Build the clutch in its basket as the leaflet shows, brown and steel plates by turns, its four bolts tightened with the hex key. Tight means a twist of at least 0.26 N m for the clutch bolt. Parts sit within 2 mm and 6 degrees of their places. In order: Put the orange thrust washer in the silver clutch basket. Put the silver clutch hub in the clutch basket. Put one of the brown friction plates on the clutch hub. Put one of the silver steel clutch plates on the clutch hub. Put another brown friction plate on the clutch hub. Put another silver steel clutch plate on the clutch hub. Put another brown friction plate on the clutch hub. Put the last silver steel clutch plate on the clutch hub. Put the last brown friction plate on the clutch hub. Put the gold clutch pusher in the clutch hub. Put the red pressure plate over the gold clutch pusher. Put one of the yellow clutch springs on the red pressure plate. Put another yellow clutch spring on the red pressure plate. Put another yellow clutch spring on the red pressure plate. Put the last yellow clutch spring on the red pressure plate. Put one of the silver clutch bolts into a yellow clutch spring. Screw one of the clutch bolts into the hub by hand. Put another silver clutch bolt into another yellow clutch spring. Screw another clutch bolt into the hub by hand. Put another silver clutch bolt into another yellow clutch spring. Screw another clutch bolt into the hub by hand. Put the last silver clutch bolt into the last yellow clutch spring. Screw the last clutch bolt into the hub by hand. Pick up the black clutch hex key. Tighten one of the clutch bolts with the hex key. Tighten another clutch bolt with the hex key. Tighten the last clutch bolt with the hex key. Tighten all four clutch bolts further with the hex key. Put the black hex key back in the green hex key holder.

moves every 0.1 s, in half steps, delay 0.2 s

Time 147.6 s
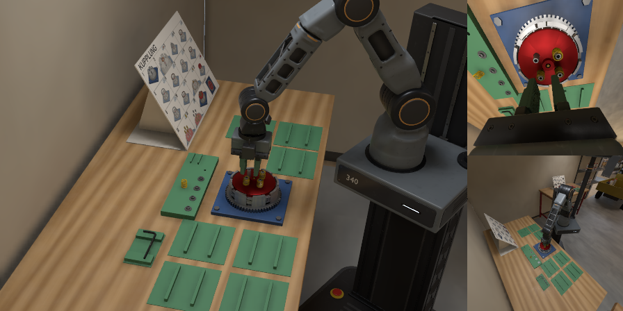C534 R514746595500600500598500479023e567633600

R400518523
R400518523
R404520523500502500500
R414524520
R435528515
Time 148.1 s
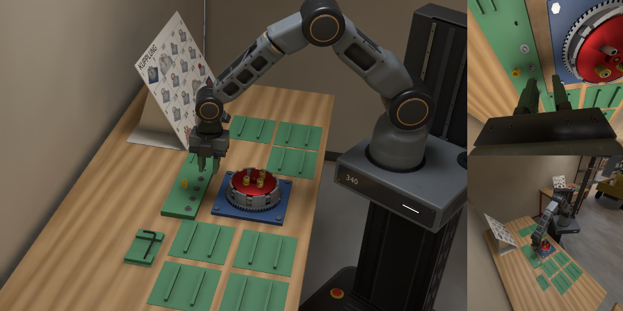C534 R487751601501600500598499479026e551650602

R466532507
R489526502
hold
R500502500
hold
